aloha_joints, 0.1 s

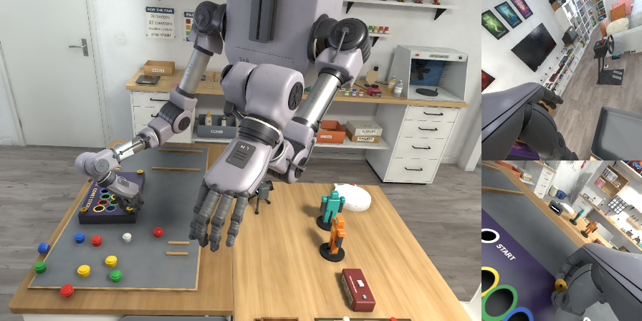R joints 12 13 68 34 -111 -143, 342 -334 950, 1 0 -100, -77 64 0, 16, tips 15 32 123, 22 63 124, 5 63 124, -11 40 63, -27 38 57. L joints 40 -3 105 -3 -108 -1, 589 255 1362, 0 0 -100, -100 0 0, 96, tips 15 12 123, 26 -105 124, 5 -106 125, -16 -106 122, -40 -102 103. Torso joints 747. Base. Camera 958 523 1723, -73 -48 -48, -58 81 7
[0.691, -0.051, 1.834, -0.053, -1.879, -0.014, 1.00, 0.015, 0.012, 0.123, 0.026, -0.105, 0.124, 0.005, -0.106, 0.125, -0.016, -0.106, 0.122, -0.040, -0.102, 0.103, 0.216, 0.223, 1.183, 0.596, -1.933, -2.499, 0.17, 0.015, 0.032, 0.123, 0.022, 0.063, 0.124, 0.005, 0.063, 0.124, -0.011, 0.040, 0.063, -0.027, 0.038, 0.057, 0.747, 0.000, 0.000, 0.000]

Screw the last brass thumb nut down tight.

[0.690, -0.051, 1.836, -0.053, -1.880, -0.014, 1.00, 0.015, 0.012, 0.123, 0.026, -0.105, 0.124, 0.005, -0.106, 0.125, -0.016, -0.106, 0.122, -0.040, -0.102, 0.103, 0.186, 0.256, 1.226, 0.693, -1.897, -2.368, 0.02, 0.019, 0.065, 0.108, 0.021, 0.045, 0.118, 0.005, 0.046, 0.116, -0.011, 0.040, 0.060, -0.027, 0.038, 0.055, 0.747, 0.000, 0.000, 0.000]
